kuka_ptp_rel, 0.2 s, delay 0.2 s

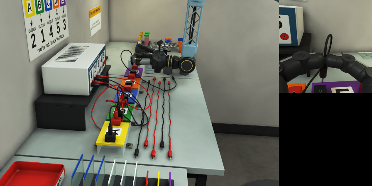R joints 10 64 2 114 -23 -89 89, 853 -8 147, 97 24 4, 24 -97 0, 0, tips 0 -13 156, 30 126 156, 0 9 158, -30 126 156. Torso joints 578. Base. Camera 214 1235 550, 39 -83 -39, -90 -44 2

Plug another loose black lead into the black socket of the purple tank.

PTP_REL {A1 -0.01, A2 0.36, A3 0.03, A4 -0.15, A5 0.01, A6 -0.17, A7 -0.11}
